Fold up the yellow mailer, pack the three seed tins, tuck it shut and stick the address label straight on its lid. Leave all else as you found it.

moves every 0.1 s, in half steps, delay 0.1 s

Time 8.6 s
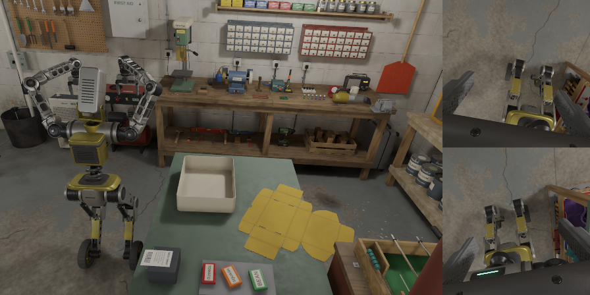C531 R354680714500600500600500496110e404653670 L271691729500600500600500496110e223658681

B554497452
B558497449
B561497446
B563497444
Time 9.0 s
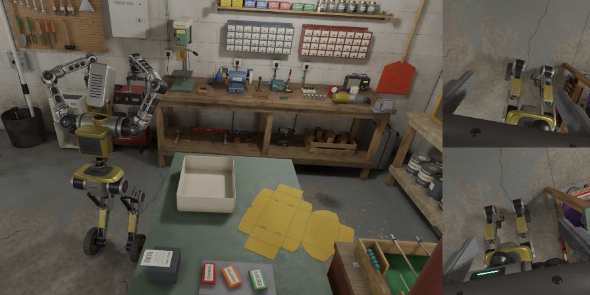C531 R368680732500600500598500481110e411653681 L288691759500600500598500481110e233658719

B565497443
R501500499 B567496441
L501500501 B569496439
B571496437
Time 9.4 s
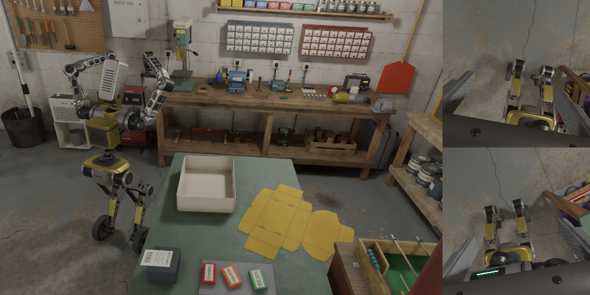C531 R387680750500600500593500464110e420653692 L314691791500600500593500464110e252658760

B573496435
B574495434
B575495434
B576495434
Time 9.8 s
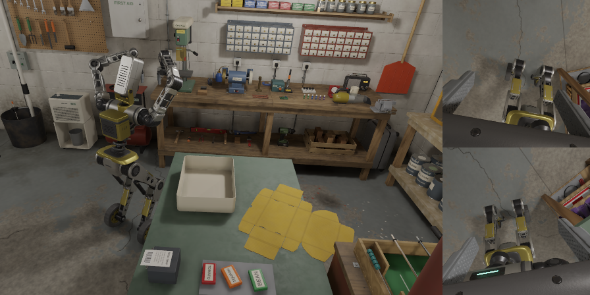C531 R412681765500600500585500447110e433653702 L348691820500600500585500447110e282658802

B576496433
B576495432
B576495432
B577495432
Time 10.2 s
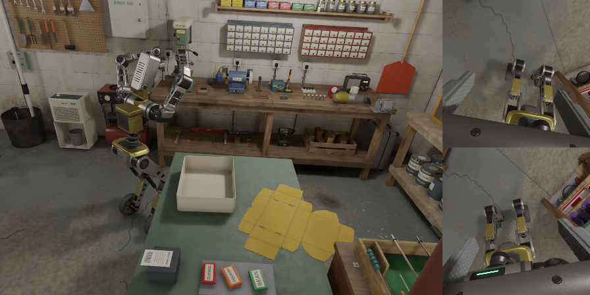C531 R440680776500600500572500431110e448653710 L388691842500600500572500431110e320658838

B576496433
B576496433
B574495434
B573495435
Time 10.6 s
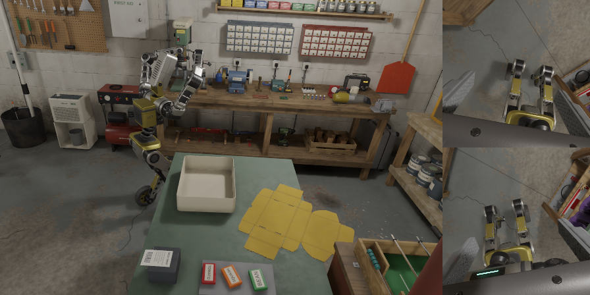C531 R469680781500600500557500418110e464653714 L432691856500600500557500418110e364658865

B572496437
B571496438
B569496439
B566496441
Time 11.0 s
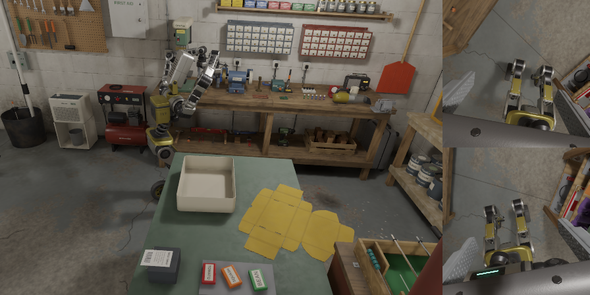C531 R497681780500600500541500409110e480653715 L474691860500600500541500409110e409658882

B564497444
B561497446
B559497448
B556498450
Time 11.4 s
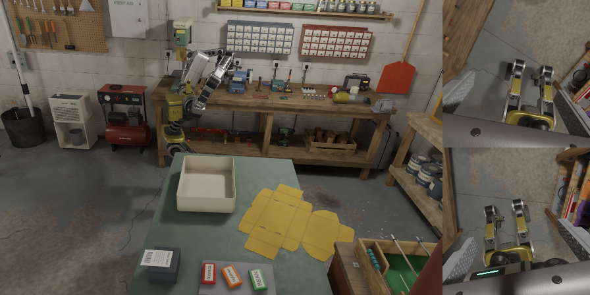C531 R518681775500600500527500404110e490653714 L507691858500600500527500404110e441658889

L499500499 B553498453
B549498456
B546498459
B543499462
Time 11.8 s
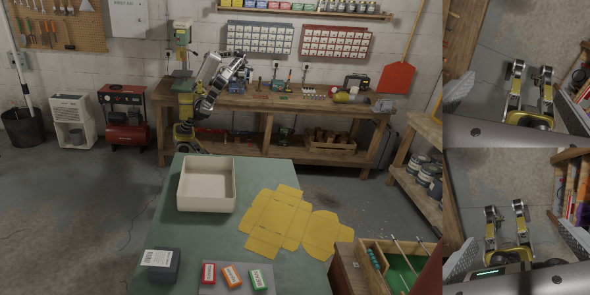C531 R539681767500600500512500401110e504653711 L541691851500600500512500401110e486658891

B539499466
B535499469
B532499472
B528499476
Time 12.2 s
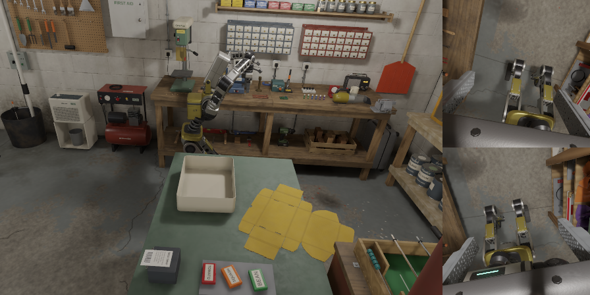C531 R551681762500600500503500400110e510653709 L560691845500600500504500400110e505658890

B523500480
R499500501 L499500501 B519500483
B515500487
L499500501 B510500491
